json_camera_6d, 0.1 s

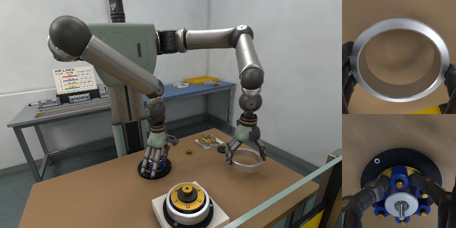R -42 199 737, 7 93 36, -54 34 -77, 24, tips 0 -21 145, 23 86 142, 0 20 146, -23 91 139. L 298 174 700, 6 94 34, 100 -4 -8, 120, tips 0 71 146, 23 -63 147, 0 -67 147, -23 -63 147. Base. Camera 494, -6 -93 -36
{"right": {"position": [-0.042, 0.199, 0.737], "rotation": [0.836, 0.141, -0.530, -0.544, 0.335, -0.769], "gripper": 0.024, "thumb": [0.000, -0.021, 0.145], "index": [0.023, 0.086, 0.142], "middle": [0.000, 0.020, 0.146], "ring": [-0.023, 0.091, 0.139]}, "left": {"position": [0.298, 0.174, 0.700], "rotation": [0.066, -0.344, 0.937, 0.996, -0.036, -0.084], "gripper": 0.120, "thumb": [0.000, 0.071, 0.146], "index": [0.023, -0.063, 0.147], "middle": [0.000, -0.067, 0.147], "ring": [-0.023, -0.063, 0.147]}, "base": [0.000, 0.000, 0.000]}

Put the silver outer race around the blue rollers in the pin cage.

{"right": {"position": [-0.047, 0.179, 0.723], "rotation": [0.831, 0.144, -0.537, -0.551, 0.334, -0.765], "gripper": 0.027, "thumb": [0.000, -0.024, 0.145], "index": [0.023, 0.090, 0.139], "middle": [0.000, 0.022, 0.146], "ring": [-0.023, 0.092, 0.139]}, "left": {"position": [0.236, 0.160, 0.702], "rotation": [0.067, -0.348, 0.935, 0.996, -0.034, -0.084], "gripper": 0.105, "thumb": [0.000, 0.042, 0.150], "index": [0.023, -0.046, 0.149], "middle": [0.000, -0.048, 0.150], "ring": [-0.023, -0.047, 0.150]}, "base": [0.000, 0.000, 0.000]}
